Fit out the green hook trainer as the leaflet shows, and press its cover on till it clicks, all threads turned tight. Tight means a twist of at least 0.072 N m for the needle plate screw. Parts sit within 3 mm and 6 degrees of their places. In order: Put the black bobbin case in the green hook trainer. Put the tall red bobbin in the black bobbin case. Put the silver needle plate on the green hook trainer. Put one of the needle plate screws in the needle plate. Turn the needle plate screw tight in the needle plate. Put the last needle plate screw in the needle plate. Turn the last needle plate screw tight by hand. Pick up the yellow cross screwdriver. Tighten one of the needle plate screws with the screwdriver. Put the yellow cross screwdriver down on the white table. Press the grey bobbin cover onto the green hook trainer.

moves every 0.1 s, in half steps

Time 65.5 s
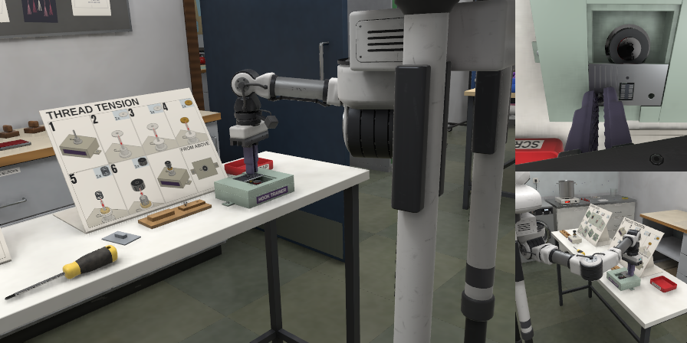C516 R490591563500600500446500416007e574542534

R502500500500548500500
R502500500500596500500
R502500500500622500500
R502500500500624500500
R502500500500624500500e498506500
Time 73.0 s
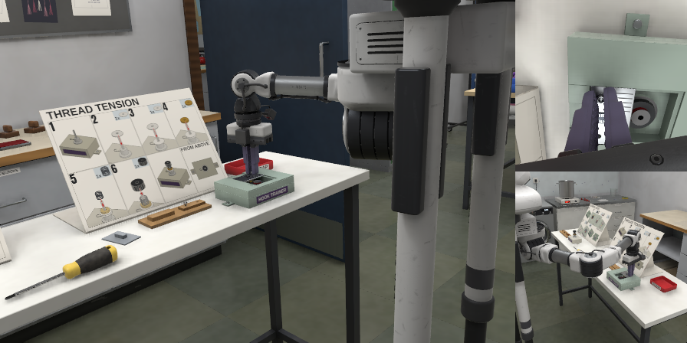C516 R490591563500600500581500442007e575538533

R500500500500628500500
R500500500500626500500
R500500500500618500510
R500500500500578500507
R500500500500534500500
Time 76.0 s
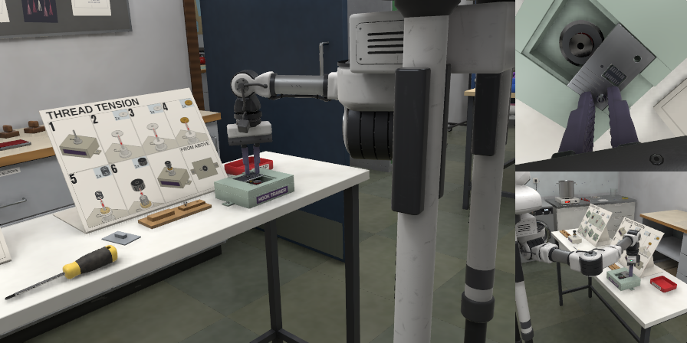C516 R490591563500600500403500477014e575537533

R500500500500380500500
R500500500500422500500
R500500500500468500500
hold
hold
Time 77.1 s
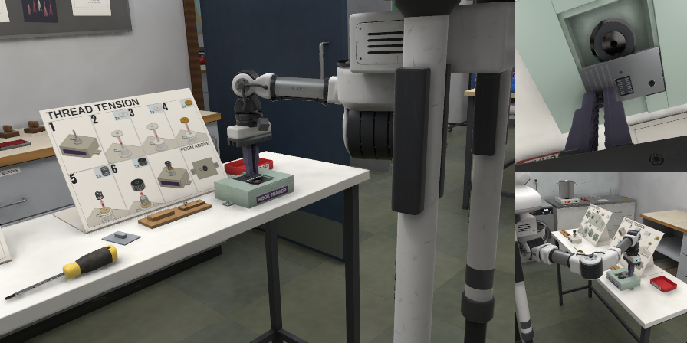C516 R490591563500600500424500436008e575540534

R500500500500510500500
R500500500500550500500
R500500500500596500500
R500500500500622500500
R500500500500626500500
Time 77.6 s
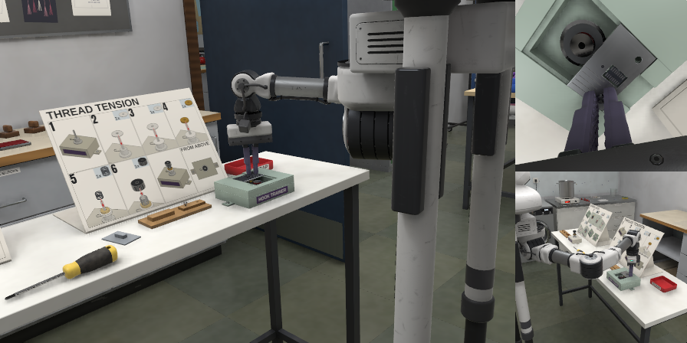C516 R490591563500600500400500496008e575540534

R500500500500626500500
R500500500500628500500
R500500500500628502500
R500500500500628502500
R500500500500628502500
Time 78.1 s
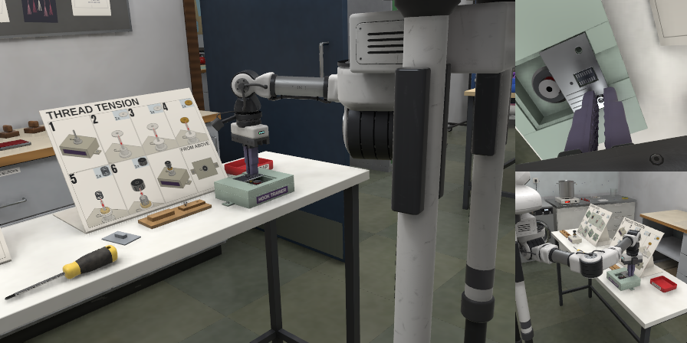C516 R490591563500600500453500588008e575539534

R500500500500628500500
R500500500500626500500
R500498500500626500500
R500498500502628502500
R500498500502628502500
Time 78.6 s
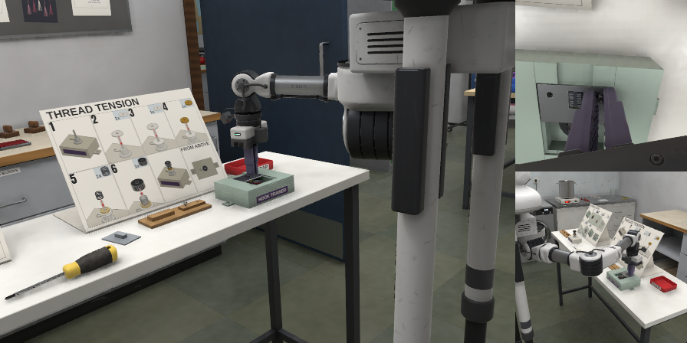C516 R490591563500600500559500581008e575537533

R500498500500628500500
R500498500500628500500
R500498500500628500500
R500498502500628502500
R500498502500628502500
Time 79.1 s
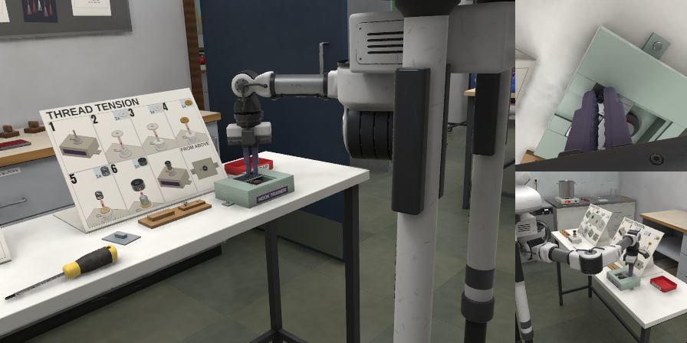C516 R490591563500600500599500483008e575535533

R500498502500628502500
R500498500500628500500
R500498500500628500500
R500498500500626500500
R500498502500618500510
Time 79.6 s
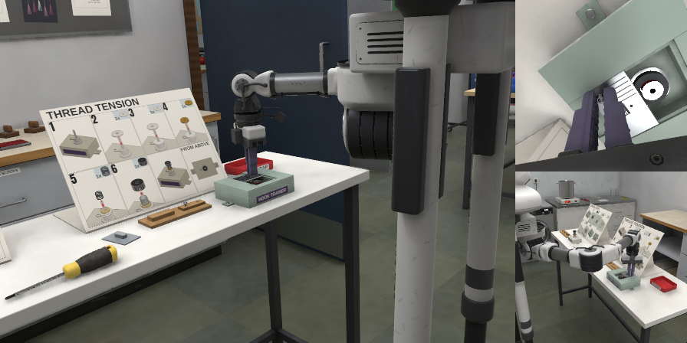C516 R490591563500600499528499404008e575533533

R502498502500578500507
hold
R500498500502506500500
hold
hold
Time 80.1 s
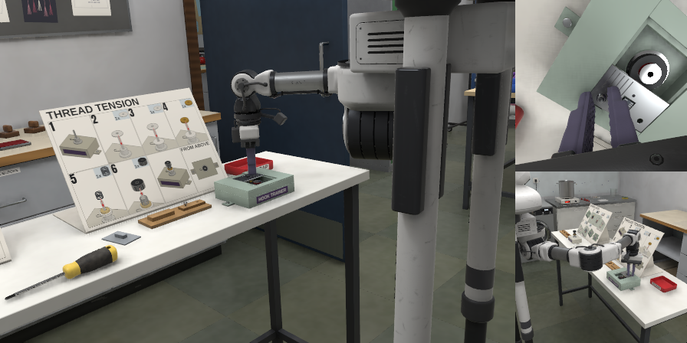C516 R490591563500600500504500400015e575532533

R500502500500490500500
R502502500500450500500
R502500500500404500500
R500500500500378498500
R500500500500374498500
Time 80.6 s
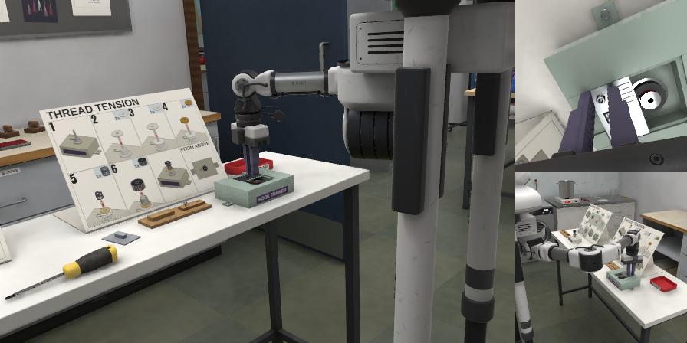C516 R490591563500600500565500424015e575532533

R500500500500374498500
R500500502500372500500
R500500500500372500500
R500500500500372500500
R500500500500372498500
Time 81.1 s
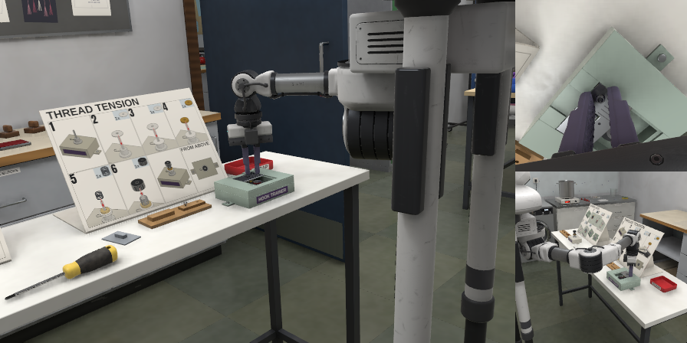C516 R490591563500600500597500525015e575533533

R500500500500372498500
R500500500500372498500
R500500500500372500500
R500500500500374500500
R500500500500374500500
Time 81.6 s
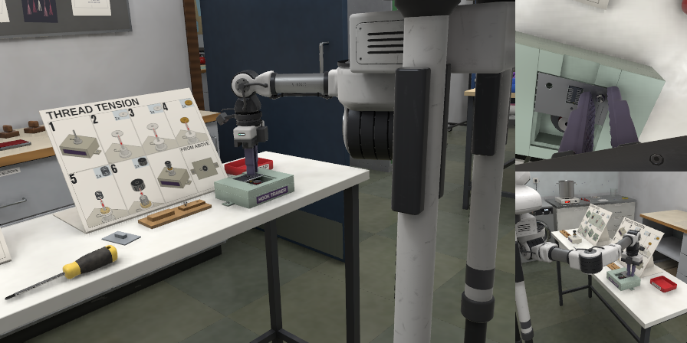C516 R490591563500600500520500598015e575534533

R500500500500372498500
R500500500500372498500
R500500500500372500500
R500500500500372500500
R500500500500372498500
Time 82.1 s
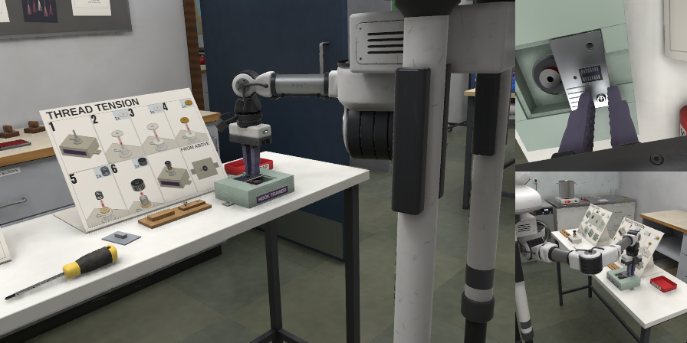C516 R490591563500600500421500561015e575535533

R500500500500382498500
R500500500500422500500
R500500500500468500500
hold
hold
R500500500500500500485
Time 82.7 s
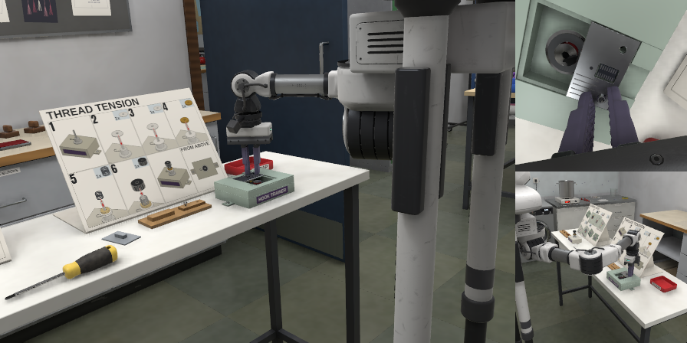C516 R490591563500600500402500519015e575535533

hold
hold
hold
hold
hold
R500500500500510500500
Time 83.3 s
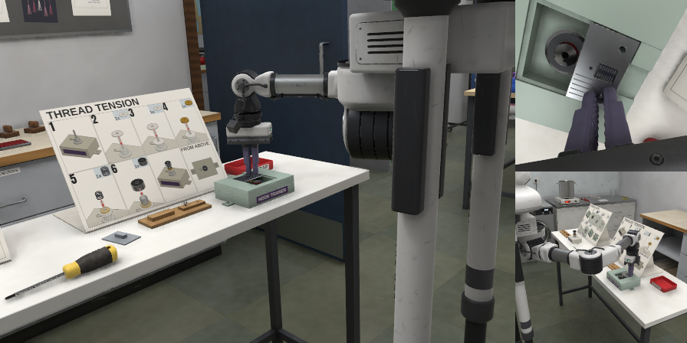C516 R490591563500600500402500520008e575535533

R500500500500550500500
R500500500500594500500
R500500500500620502500
R500500500500628502500
R500500500500628502500
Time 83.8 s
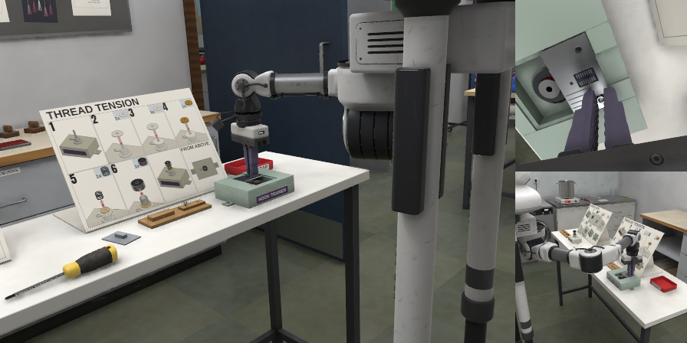C516 R490591563500600500453500588008e575534533

R500498500500628502500
R500498500500628502500
R500498500500628500500
R500498500500628500500
R500498500500626500500
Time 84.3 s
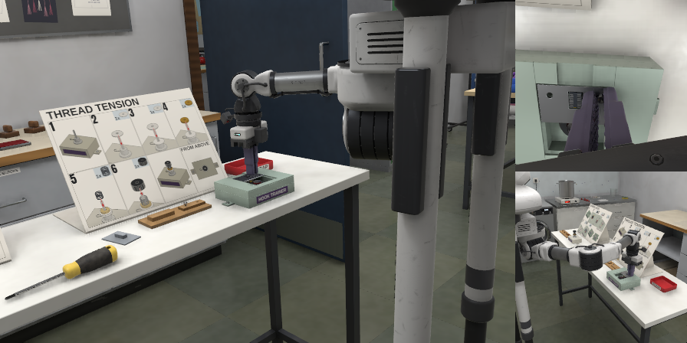C516 R490591563500600500559500581008e575531533

R500498500500626502500
R500498500500628502500
R500498500500628500500
R500498502500628500500
R500498500500628500500
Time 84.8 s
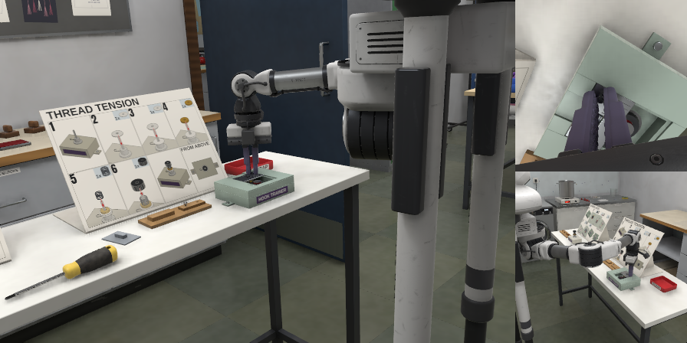C516 R490591563500600499599500483008e575528533

R500498500500628500500
R500498500500628500500e502600508
R500498500500628500500
R500498502500630502500
R500498500502620502510
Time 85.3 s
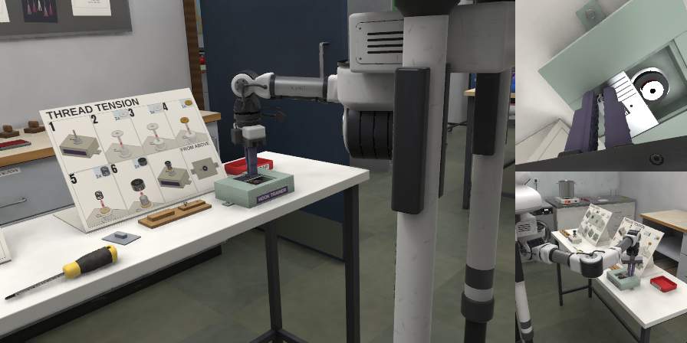C516 R490591563500600500528499404008e575539534

R500498500502578502507
R500498500500532500500
Re498534498
R500500500500492500500e496532501
R500502500500450500500e498522500
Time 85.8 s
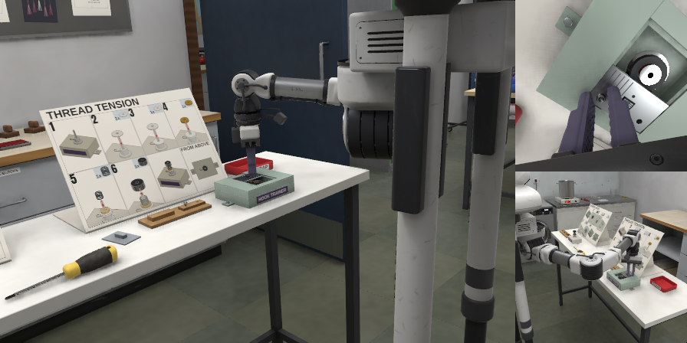C516 R490591563500600500509500400015e574542534

R500502500500404500500
R500502500500378498500
R500500500500372498500
R500500500500372500500
R500500500500372500500
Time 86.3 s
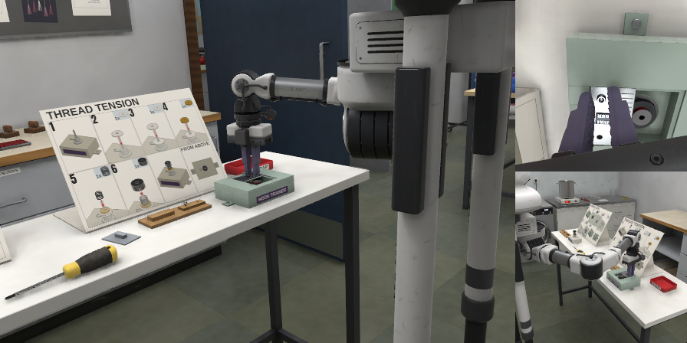C516 R490591563500600500591500459015e574541534

R500498500500372500500
R500498500500372500500e498502500
R500500500500374500500
R500500500500374500500
R500502500500372498500
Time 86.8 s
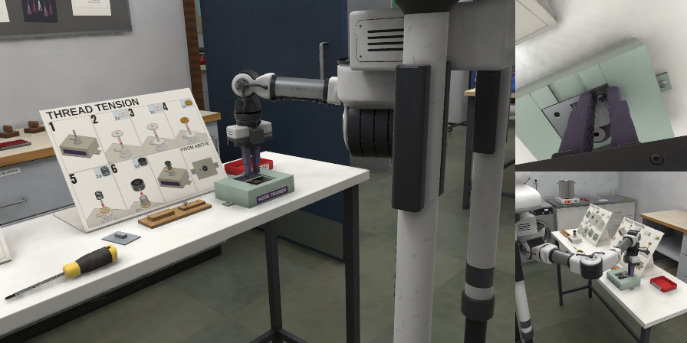C516 R490591563500600500577500564015e575541534

R500500500500372498500
R500500500500372500500e498506500
R500500500500372500500
R500500500500372500500
R500500500500372500500
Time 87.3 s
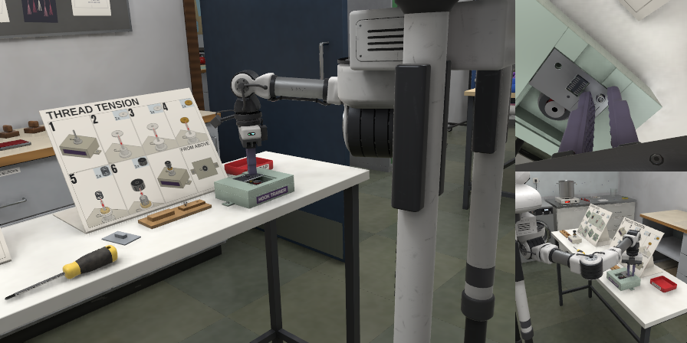C516 R490591563500600500476500597015e575541534

R500500500500374500500
R500500500500374500500
R500500500500372498500e498504500
R500500500500372498500
R500500500500372500500
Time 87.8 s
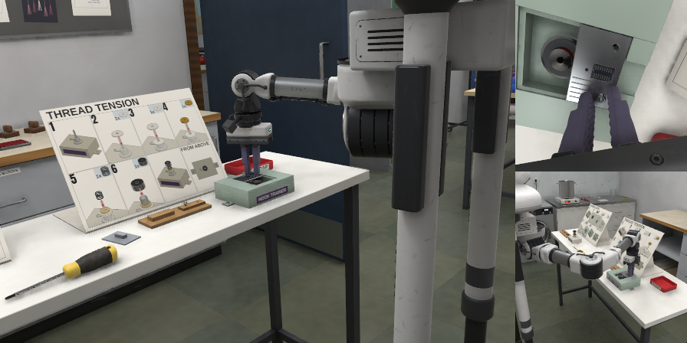C516 R490591563500600500402500521015e574541534

R500500500500372500500
R500500500500372500500
R500500500500382498500
R500500500500422498500
hold
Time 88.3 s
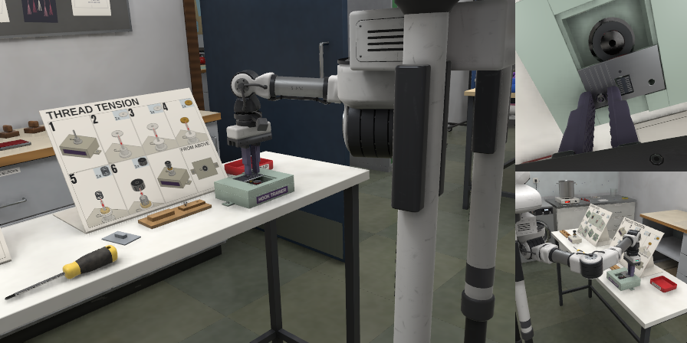C516 R490591563500600500423500436015e575539534

R500500500500494500500
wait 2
R500500500500500500485
R500500500500508500500
R500500500500550502500e500504500
R500500500500596502500
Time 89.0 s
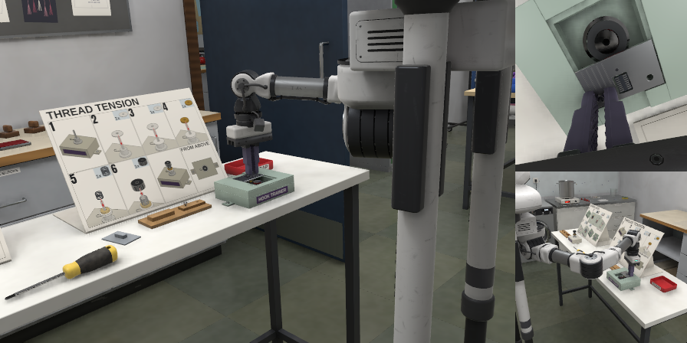C516 R490591563500600500411500454008e575540534

R502500500500622500500
R500500500500628500500
R500500500500628500500
R500500500500628502500
R500500500500628502500
